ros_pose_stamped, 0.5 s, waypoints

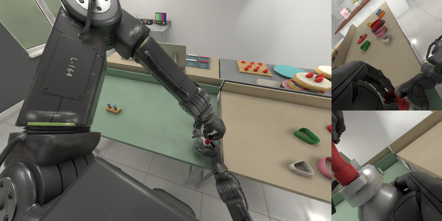R 421 -16 881, 34 92 -20, 94 -34 1, 66, tips 13 0 104, 18 79 105, 4 79 105, -10 80 103, -22 76 91. L 392 -27 1002, -1 0 -100, -43 90 1, 16, tips 13 -25 104, 20 -54 105, 5 -54 104, -8 -35 48, -18 -33 44. Base. Head 27 48. Camera 121 35 1399, 60 30 -75, 45 -89 0
right_pose: {position: {x: 0.4210, y: -0.0160, z: 0.8811}, orientation: {x: -0.633, y: -0.447, z: -0.520, w: 0.360}}
right_gripper: {position: 0.0658}
right_thumb: {thumb_x: 0.0134, thumb_y: 0.0004, thumb_z: 0.1044}
right_index: {index_x: 0.0181, index_y: 0.0786, index_z: 0.1053}
right_middle: {middle_x: 0.0035, middle_y: 0.0791, middle_z: 0.1054}
right_ring: {ring_x: -0.0100, ring_y: 0.0796, ring_z: 0.1030}
right_little: {little_x: -0.0218, little_y: 0.0765, little_z: 0.0911}
left_pose: {position: {x: 0.3916, y: -0.0274, z: 1.0020}, orientation: {x: 0.220, y: -0.975, z: -0.002, w: 0.003}}
left_gripper: {position: 0.0158}
left_thumb: {thumb_x: 0.0130, thumb_y: -0.0253, thumb_z: 0.1036}
left_index: {index_x: 0.0202, index_y: -0.0536, index_z: 0.1047}
left_middle: {middle_x: 0.0049, middle_y: -0.0538, middle_z: 0.1036}
left_ring: {ring_x: -0.0084, ring_y: -0.0347, ring_z: 0.0485}
left_little: {little_x: -0.0179, little_y: -0.0330, little_z: 0.0440}
base: {forward: 0.0000, left: 0.0000, turn_left: 0.000}
head: {pan: 0.464, tilt: 0.842}

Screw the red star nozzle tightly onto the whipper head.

right_pose: {position: {x: 0.4212, y: -0.0157, z: 0.8773}, orientation: {x: -0.635, y: -0.445, z: -0.516, w: 0.362}}
right_gripper: {position: 0.0513}
right_thumb: {thumb_x: 0.0131, thumb_y: 0.0506, thumb_z: 0.0914}
right_index: {index_x: 0.0169, index_y: 0.0488, index_z: 0.1024}
right_middle: {middle_x: 0.0034, middle_y: 0.0639, middle_z: 0.1044}
right_ring: {ring_x: -0.0100, ring_y: 0.0724, ring_z: 0.1036}
right_little: {little_x: -0.0218, little_y: 0.0736, little_z: 0.0920}
left_pose: {position: {x: 0.3942, y: -0.0278, z: 1.0013}, orientation: {x: -0.101, y: -0.995, z: 0.000, w: 0.003}}
left_gripper: {position: 0.0005}
left_thumb: {thumb_x: 0.0143, thumb_y: -0.0524, thumb_z: 0.0917}
left_index: {index_x: 0.0181, index_y: -0.0408, index_z: 0.0999}
left_middle: {middle_x: 0.0049, middle_y: -0.0422, middle_z: 0.0990}
left_ring: {ring_x: -0.0083, ring_y: -0.0364, ring_z: 0.0463}
left_little: {little_x: -0.0178, little_y: -0.0340, little_z: 0.0435}
